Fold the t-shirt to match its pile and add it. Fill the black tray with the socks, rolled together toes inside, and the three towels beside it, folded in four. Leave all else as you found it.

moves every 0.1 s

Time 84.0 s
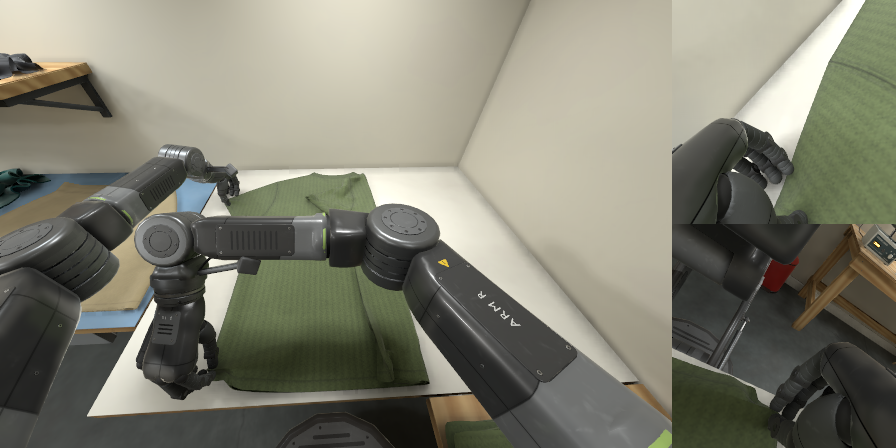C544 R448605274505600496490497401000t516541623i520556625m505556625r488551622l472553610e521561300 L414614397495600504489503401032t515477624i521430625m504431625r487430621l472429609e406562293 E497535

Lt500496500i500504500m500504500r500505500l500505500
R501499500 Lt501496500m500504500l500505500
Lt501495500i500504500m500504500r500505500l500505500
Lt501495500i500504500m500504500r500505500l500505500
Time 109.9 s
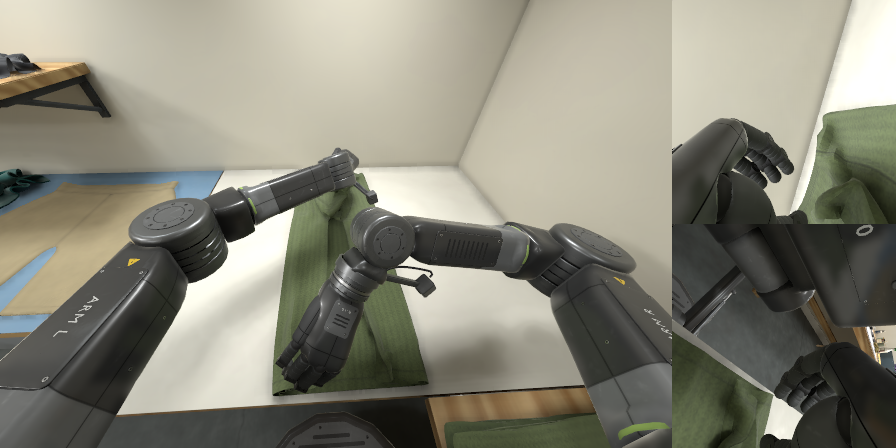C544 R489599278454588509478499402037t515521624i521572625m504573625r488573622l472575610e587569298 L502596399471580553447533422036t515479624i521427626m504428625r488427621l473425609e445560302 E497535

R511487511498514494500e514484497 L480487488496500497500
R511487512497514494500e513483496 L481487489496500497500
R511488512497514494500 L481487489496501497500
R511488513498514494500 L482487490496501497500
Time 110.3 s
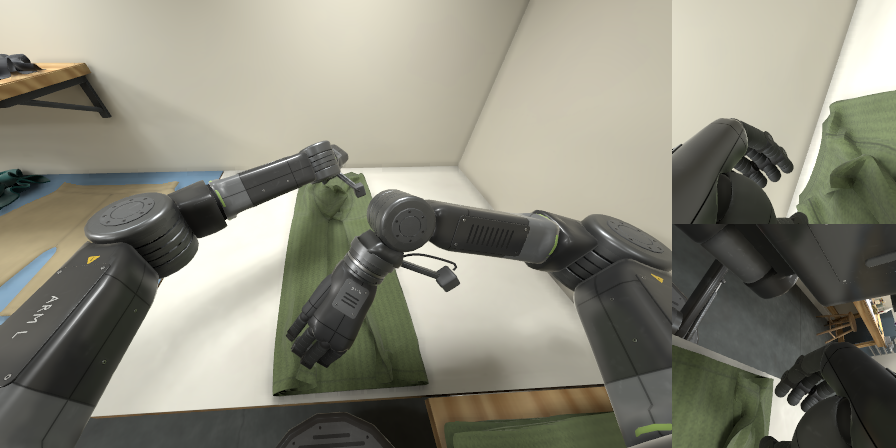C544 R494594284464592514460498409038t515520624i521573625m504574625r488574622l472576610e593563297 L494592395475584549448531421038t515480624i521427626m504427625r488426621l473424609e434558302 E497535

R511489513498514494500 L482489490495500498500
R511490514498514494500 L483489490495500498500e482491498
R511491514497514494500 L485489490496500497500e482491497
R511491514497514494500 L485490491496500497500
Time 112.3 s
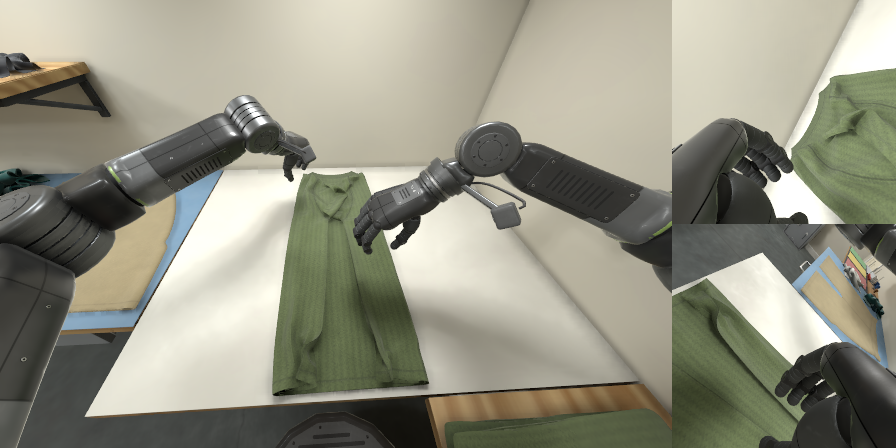C544 R522583320492599508401493486038t515520624i521573625m504574625r488574622l472576610e613552282 L473580381489596526453518413038t515480624i521427626m504427625r488426621l473424609e410551295 E497535

R513496522496514499500 L491497495497499498500
R512496522496514499500 L492497495497499498500
R511496521497515499500 L492497495497500498500
R512497522497515499500 L492497495497500498500
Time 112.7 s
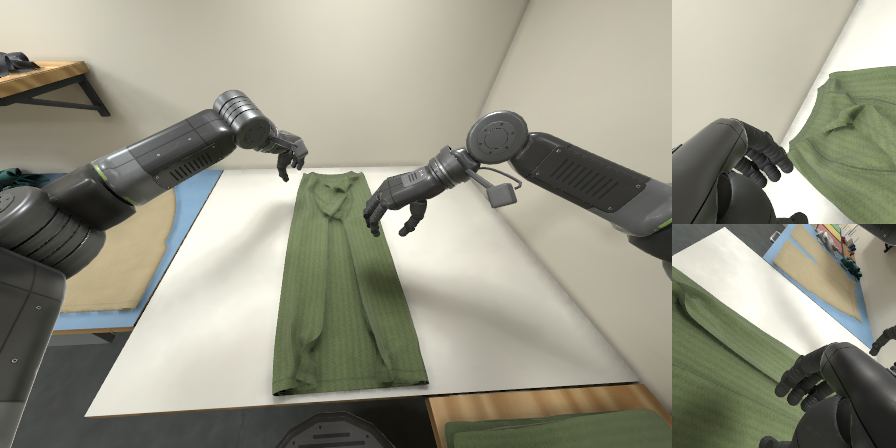C544 R527582328494600504400494504038t515520624i521573625m504574625r488574622l472576610e613550282 L470580380491597522454516412038t515480624i521427626m504427625r488426621l473424609e407551294 E497535

R511497522497515500500 L492498495497500497500
R511497522497515500500 L493498495497499498500
R510497522499515500500 L493499495497499498500
R510497523500515500500 L492498495498499498500e495497497
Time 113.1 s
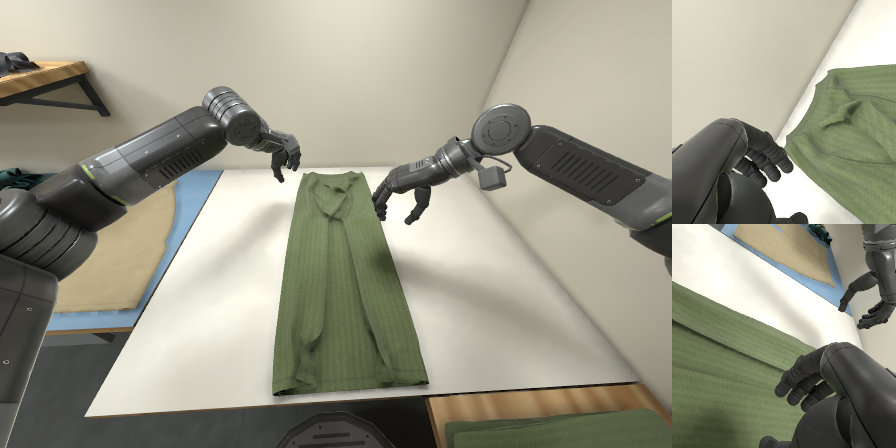C544 R532581338494600501404494528038t515520624i521573625m504574625r488574622l472576610e613550281 L467580378494598518456513411038t515480624i521427626m504427625r488426621l473424609e405551293 E497535

R510498523501515500500 L492499495498499498500
R509498523501515500500 L492498495499498498500
R509498523501515500500 L493500495498499498500
R509497524501515500500 L493499496498499498500
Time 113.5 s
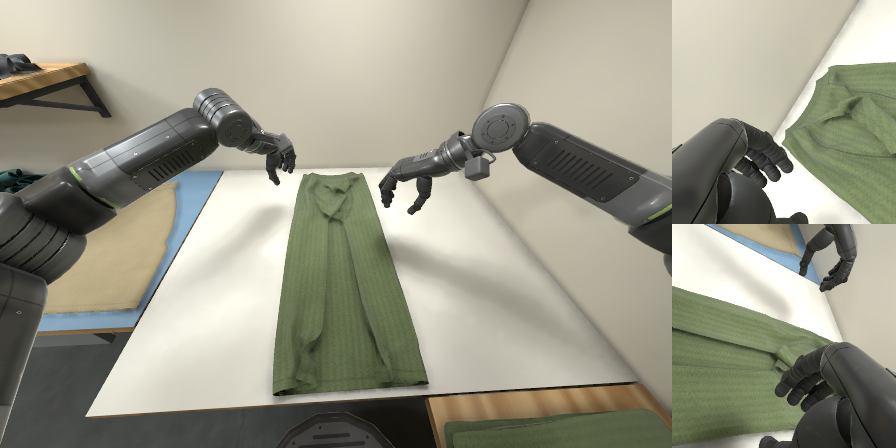C544 R535581347495600503411494544038t515520624i521573625m504574625r488574622l472576610e613549282 L465580377496599516458513410038t515480624i521427626m504427625r488426621l473424609e402551292 E497535

R509498524501515501500 L493499496498499498500
R509498524500515501500e495495505 L493499496498498498500
R509498525500515500500e495494504 L493499496
R508497526501515500500e493494506 L494498496498499498500
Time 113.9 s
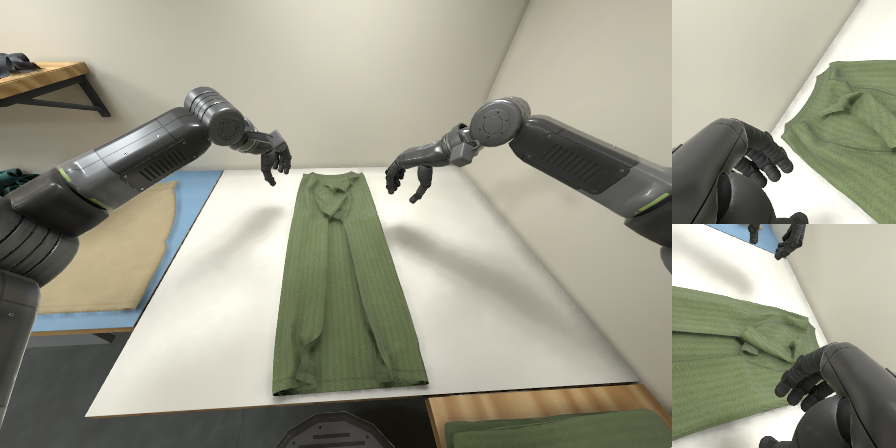C544 R540580358495600504423493564038t515520624i521573625m504574625r488574622l472576610e611547283 L462580375498599513460511409038t515480624i521427626m504427625r488426621l473424609e400552291 E497535

R508498526501515500500 L494498496498499498500
R507499526501515500500 L494500496498499498500
R508498526501516500500 L494499496499499498500
R507498526501515500500 L494499496498499498500
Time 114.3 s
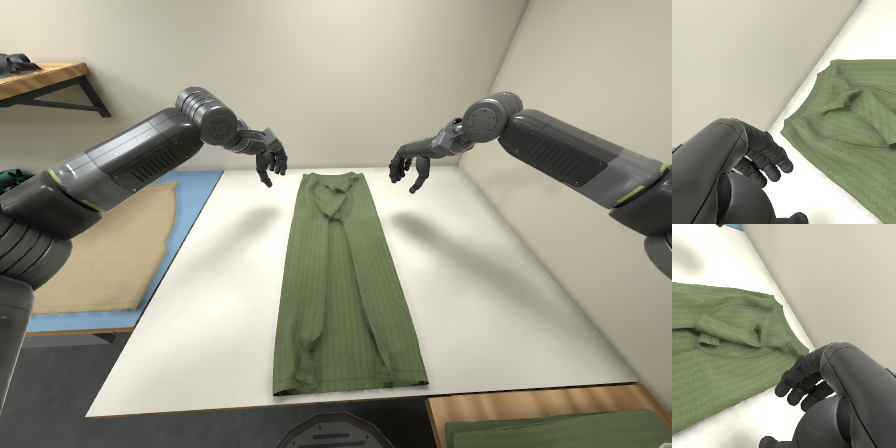C544 R543580369495600506439493579038t515520624i521573625m504574625r488574622l472576610e608546286 L460580374501599510461510408038t515480624i521427626m504427625r488426621l473424609e399552290 E497535

R506498523501513500500 L495499496
R505499520501511500500 L495499497499499499500
R504499515501509500500 L496499498499499499500
R502498511501507500500 L497498498499499499500
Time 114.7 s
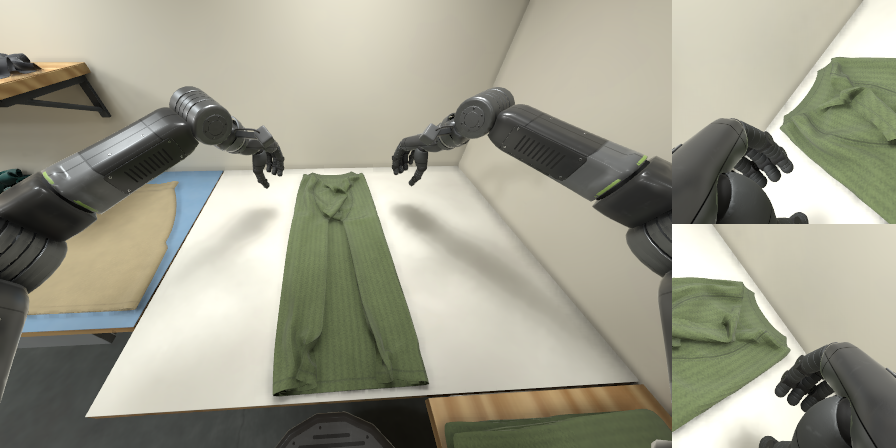C544 R545580377496600507451492587038t515520624i521573625m504574625r488574622l472576610e604545289 L458580373503600508463509408038t515480624i521427626m504427625r488426621l473424609e397552289 E497535

R501498505
hold
R500499499
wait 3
R493499501501498499500t500501500r500499500l501499500
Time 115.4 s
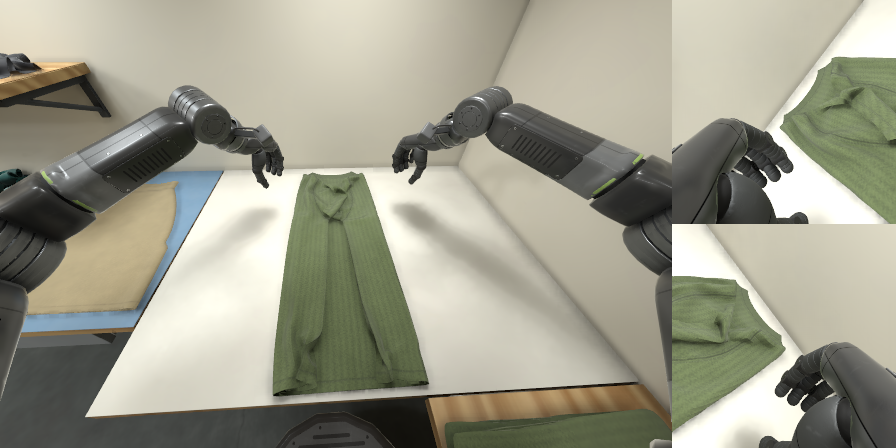C544 R546580378496600507453492588038t515520624i521573625m504574625r488574622l472576610e604545290 L458580373503600508463508408038t515480624i521427626m504427625r488426621l473424609e397552289 E497535

R485499504502496498500i500499500m500499500
R477501507503493497500e482497513
R473502509503492496500
R471503509504491495500
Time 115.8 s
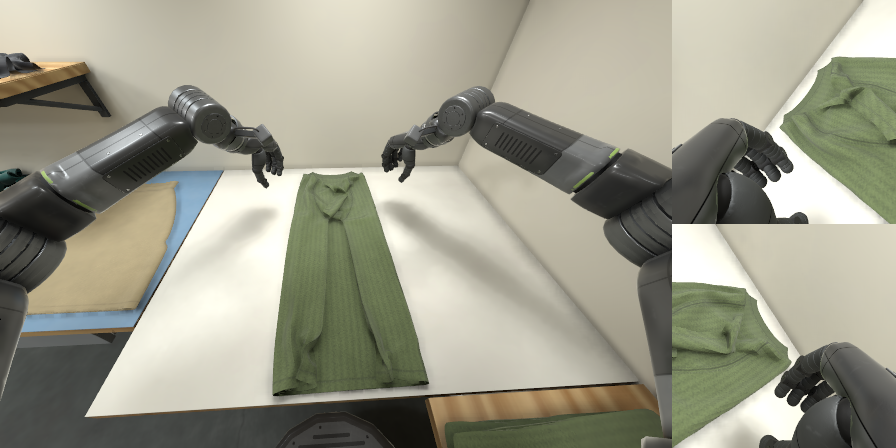C544 R539581381498600510447491584037t515521624i521573625m504573625r488573622l473575610e598544294 L458580373503600508463508408038t515480624i521427626m504427625r488426621l473424609e397552289 E497535

R471504509504491495500
R472506509504491495500
R473507509504490495500
R473508509504490495500
